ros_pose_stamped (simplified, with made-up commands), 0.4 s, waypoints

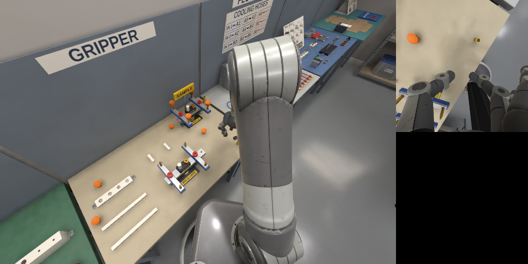R 534 75 1019, -1 0 -100, -25 -97 1, 31, tips 0 -28 175, 30 124 157, 0 26 178, -30 125 157. Base. Camera 13 169 1725, 59 10 -80, 17 -99 0
pose: {position: {x: 0.5343, y: 0.0745, z: 1.0190}, orientation: {x: 0.992, y: -0.126, z: -0.005, w: 0.003}}
gripper: {position: 0.0315}
thumb: {thumb_x: 0.0000, thumb_y: -0.0284, thumb_z: 0.1754}
index: {index_x: 0.0303, index_y: 0.1244, index_z: 0.1568}
middle: {middle_x: 0.0000, middle_y: 0.0264, middle_z: 0.1781}
ring: {ring_x: -0.0303, ring_y: 0.1245, ring_z: 0.1571}
base: {forward: 0.0000, left: 0.0000, turn_left: 0.000}

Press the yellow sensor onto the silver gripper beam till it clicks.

pose: {position: {x: 0.5901, y: 0.0093, z: 0.9668}, orientation: {x: 0.989, y: -0.145, z: -0.001, w: 0.000}}
gripper: {position: 0.0323}
thumb: {thumb_x: 0.0000, thumb_y: -0.0285, thumb_z: 0.1754}
index: {index_x: 0.0303, index_y: 0.1243, index_z: 0.1569}
middle: {middle_x: 0.0000, middle_y: 0.0266, middle_z: 0.1780}
ring: {ring_x: -0.0303, ring_y: 0.1247, ring_z: 0.1574}
